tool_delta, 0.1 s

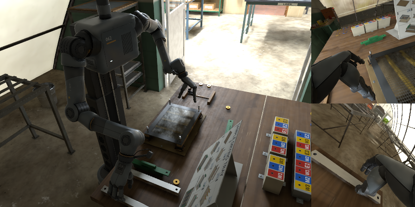R -175 815 558, 0 100 0, -47 0 -88, 45, tips 17 16 124, 26 77 125, 6 77 125, -15 78 121. L 154 799 1199, -20 93 -32, -93 -7 37, 63, tips 17 9 123, 28 -97 126, 6 -44 75, -13 -41 66. Base. Camera 893, -4 57 82, 100 6 0

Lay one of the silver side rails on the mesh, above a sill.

R499500503499500500499t500500500i500500499m500500500r500500500 L500500500500500500499t500499500i500496498m500500499r500500499 B500500500
